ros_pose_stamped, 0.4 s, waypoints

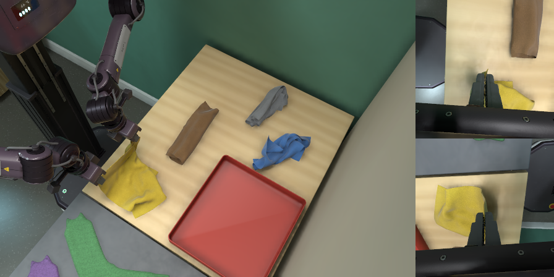R 329 -178 910, 16 15 -97, -99 0 -16, 2. L 329 -6 915, 15 25 -96, 99 0 16, 2. Base. Camera 817 -381 1957, -24 42 -88, 85 53 2
right_pose: {position: {x: 0.3285, y: -0.1775, z: 0.9098}, orientation: {x: -0.706, y: 0.699, z: -0.003, w: 0.113}}
right_gripper: {position: 0.0019}
left_pose: {position: {x: 0.3292, y: -0.0057, z: 0.9152}, orientation: {x: -0.694, y: -0.705, z: -0.143, w: 0.032}}
left_gripper: {position: 0.0023}
base: {forward: 0.0000, left: 0.0000, turn_left: 0.000}

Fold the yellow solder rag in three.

right_pose: {position: {x: 0.3194, y: -0.1769, z: 0.8882}, orientation: {x: -0.706, y: 0.701, z: 0.007, w: 0.105}}
right_gripper: {position: 0.0020}
left_pose: {position: {x: 0.3196, y: -0.0060, z: 0.8940}, orientation: {x: -0.693, y: -0.706, z: -0.139, w: 0.042}}
left_gripper: {position: 0.0000}
base: {forward: -0.0001, left: -0.0002, turn_left: 0.000}
